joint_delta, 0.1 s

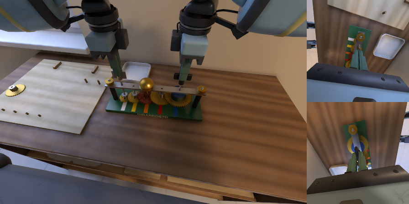R joints 140 15 -88 88 105 -96 -19, 509 -26 961, -1 0 -100, -100 -5 1, 7. L joints 137 38 -85 103 103 -100 -21, 500 166 958, 0 -1 -100, 100 4 0, 1. Torso joints 303. Base. Head 9 52. Camera 220 12 1196, 60 10 -79, 16 -99 0

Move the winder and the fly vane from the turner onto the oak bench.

R505506507514505495510494 L507500506505509492507499 B500500500 E499500
